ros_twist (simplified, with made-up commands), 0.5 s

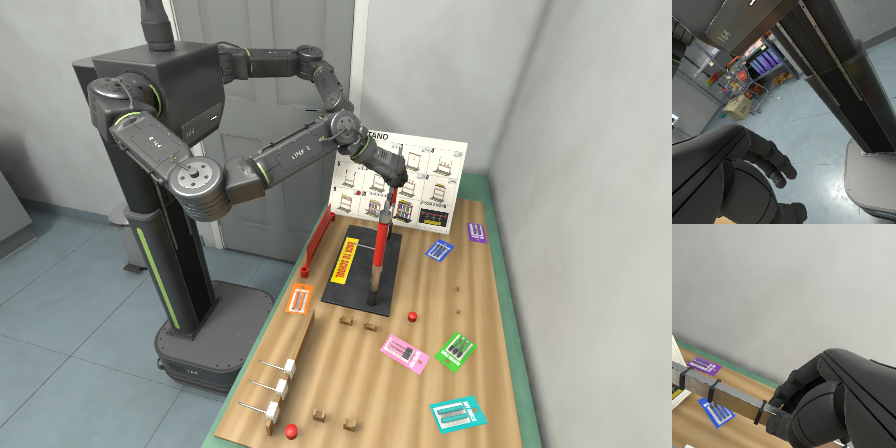R 670 -78 300, 17 37 -91, 99 -8 15, 2, tips 12 32 104, 19 47 105, 5 47 106, -9 36 47, -18 35 43. L 382 113 212, -6 -6 -100, 73 68 -9, 21, tips 12 -23 105, 20 -57 106, 5 -57 105, -8 -34 55, -18 -33 50. Base. Camera 688 -805 706, -16 78 -60, 97 24 4

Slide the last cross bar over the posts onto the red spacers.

right_twist: {linear: {x: 0.000, y: 0.000, z: -0.007}, angular: {x: 0.00, y: 0.00, z: 0.00}}
right_gripper: {position: 0.000}
right_thumb: {thumb_x: -0.005, thumb_y: -0.032, thumb_z: 0.016}
right_index: {index_x: 0.003, index_y: 0.017, index_z: 0.008}
right_middle: {middle_x: 0.001, middle_y: 0.015, middle_z: 0.008}
right_ring: {ring_x: 0.000, ring_y: 0.000, ring_z: 0.000}
right_little: {little_x: 0.000, little_y: 0.000, little_z: 0.000}
left_twist: {linear: {x: 0.000, y: 0.000, z: 0.000}, angular: {x: 0.00, y: 0.00, z: 0.00}}
left_gripper: {position: 0.021}
left_thumb: {thumb_x: 0.000, thumb_y: 0.000, thumb_z: 0.000}
left_index: {index_x: 0.000, index_y: 0.000, index_z: 0.000}
left_middle: {middle_x: 0.000, middle_y: 0.000, middle_z: 0.000}
left_ring: {ring_x: 0.000, ring_y: 0.000, ring_z: 0.000}
left_little: {little_x: 0.000, little_y: 0.000, little_z: 0.000}
cmd_vel: {linear: {x: 0.000, y: 0.000}, angular: {z: 0.000}}
